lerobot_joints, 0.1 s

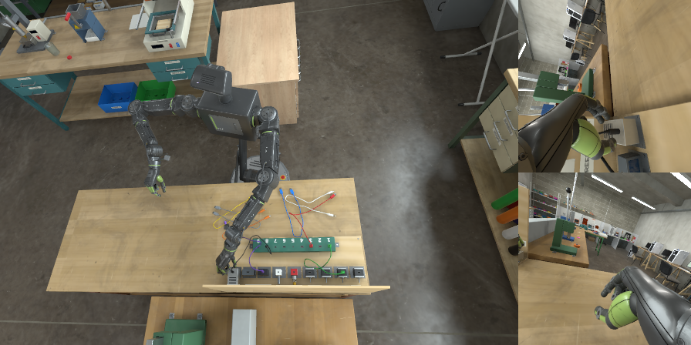R joints 78 80 -86 127 30 -41 87, 502 -270 207, 40 32 -86, 92 -14 37, 9, tips 15 30 124, 15 64 125, 6 44 75, -10 40 66, -21 39 60. L joints 85 18 -104 40 83 -30 -21, 756 190 96, 36 34 -87, -72 70 -3, 35, tips 15 -22 125, 24 -71 126, 6 -72 125, -10 -41 65, -22 -40 59. Torso joints 466. Base. Camera 818 578 1492, -38 -26 -89, -29 95 -15
{"right_j1.pos": 77.9, "right_j2.pos": 80.4, "right_j3.pos": -86.0, "right_j4.pos": 127.1, "right_j5.pos": 30.5, "right_j6.pos": -40.9, "right_j7.pos": 86.7, "right_grip.pos": 10, "right_thumb_x.pos": 15.0, "right_thumb_y.pos": 29.6, "right_thumb_z.pos": 124.1, "right_index_x.pos": 15.4, "right_index_y.pos": 64.2, "right_index_z.pos": 125.1, "right_middle_x.pos": 6.3, "right_middle_y.pos": 43.8, "right_middle_z.pos": 74.5, "right_ring_x.pos": -10.0, "right_ring_y.pos": 40.4, "right_ring_z.pos": 66.2, "right_little_x.pos": -21.5, "right_little_y.pos": 39.2, "right_little_z.pos": 59.7, "left_j1.pos": 84.6, "left_j2.pos": 17.8, "left_j3.pos": -104.1, "left_j4.pos": 40.4, "left_j5.pos": 83.3, "left_j6.pos": -30.0, "left_j7.pos": -21.4, "left_grip.pos": 36, "left_thumb_x.pos": 15.3, "left_thumb_y.pos": -21.8, "left_thumb_z.pos": 124.6, "left_index_x.pos": 23.7, "left_index_y.pos": -71.4, "left_index_z.pos": 125.6, "left_middle_x.pos": 6.5, "left_middle_y.pos": -71.7, "left_middle_z.pos": 125.4, "left_ring_x.pos": -10.1, "left_ring_y.pos": -41.2, "left_ring_z.pos": 65.1, "left_little_x.pos": -21.8, "left_little_y.pos": -39.6, "left_little_z.pos": 58.8, "t1.pos": 465.8, "forward.pos": 0.0, "left.pos": 0.0, "turn_left.pos": 0.0}

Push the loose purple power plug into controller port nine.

{"right_j1.pos": 78.2, "right_j2.pos": 68.1, "right_j3.pos": -85.4, "right_j4.pos": 130.0, "right_j5.pos": 26.4, "right_j6.pos": -60.9, "right_j7.pos": 95.4, "right_grip.pos": 11, "right_thumb_x.pos": 15.0, "right_thumb_y.pos": 29.1, "right_thumb_z.pos": 124.2, "right_index_x.pos": 15.1, "right_index_y.pos": 65.1, "right_index_z.pos": 125.2, "right_middle_x.pos": 6.3, "right_middle_y.pos": 43.3, "right_middle_z.pos": 74.4, "right_ring_x.pos": -10.0, "right_ring_y.pos": 40.4, "right_ring_z.pos": 66.6, "right_little_x.pos": -21.2, "right_little_y.pos": 39.2, "right_little_z.pos": 60.0, "left_j1.pos": 88.6, "left_j2.pos": 20.5, "left_j3.pos": -107.2, "left_j4.pos": 50.3, "left_j5.pos": 76.6, "left_j6.pos": -31.8, "left_j7.pos": -9.7, "left_grip.pos": 37, "left_thumb_x.pos": 15.3, "left_thumb_y.pos": -21.1, "left_thumb_z.pos": 124.6, "left_index_x.pos": 23.6, "left_index_y.pos": -71.3, "left_index_z.pos": 125.7, "left_middle_x.pos": 6.6, "left_middle_y.pos": -71.7, "left_middle_z.pos": 125.4, "left_ring_x.pos": -10.1, "left_ring_y.pos": -40.2, "left_ring_z.pos": 65.8, "left_little_x.pos": -21.7, "left_little_y.pos": -39.7, "left_little_z.pos": 59.3, "t1.pos": 466.2, "forward.pos": 0.0, "left.pos": -0.1, "turn_left.pos": 0.0}
